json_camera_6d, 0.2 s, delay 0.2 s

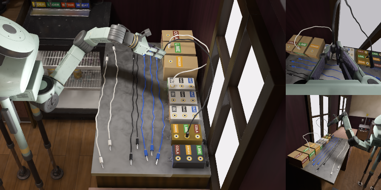R 80 -202 1631, 79 25 56, 21 75 -63, 15. Base. Camera 1433, 3 -67 -74
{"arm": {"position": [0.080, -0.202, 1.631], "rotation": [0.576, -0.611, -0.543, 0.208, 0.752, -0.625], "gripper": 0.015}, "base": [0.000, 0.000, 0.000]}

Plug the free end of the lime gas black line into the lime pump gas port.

{"arm": {"position": [0.103, -0.127, 1.677], "rotation": [0.462, -0.753, -0.468, 0.478, 0.656, -0.584], "gripper": 0.000}, "base": [0.000, 0.000, 0.000]}
